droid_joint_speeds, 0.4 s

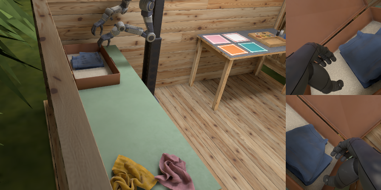R joints 84 41 -118 116 14 -52 36, 423 -132 237, 13 11 -99, 95 27 15, 50, tips 15 14 124, 21 79 125, 4 80 125, -13 79 122, -28 81 109. L joints 31 -11 -31 116 7 -62 -11, 431 140 238, 14 -10 -99, -98 15 -15, 50, tips 15 -14 125, 21 -79 126, 4 -80 125, -13 -79 122, -27 -82 109. Torso joints 789. Base. Camera 923 2134 1165, -34 -74 -58, -93 36 9

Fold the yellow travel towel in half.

[-0.01, -0.01, 0.00, 0.00, -0.02, -0.01, 0.00, 0.47, 0.000, 0.000, 0.000, 0.000, 0.000, 0.000, 0.000, 0.000, 0.000, 0.000, 0.000, 0.000, 0.000, 0.000, 0.000, 0.01, 0.00, 0.01, 0.00, 0.02, 0.00, -0.02, 0.48, 0.000, 0.000, 0.000, 0.000, 0.000, 0.000, 0.000, 0.000, 0.000, 0.000, 0.000, 0.000, 0.000, 0.000, 0.000, 0.000, -0.002, 0.030, 0.000]
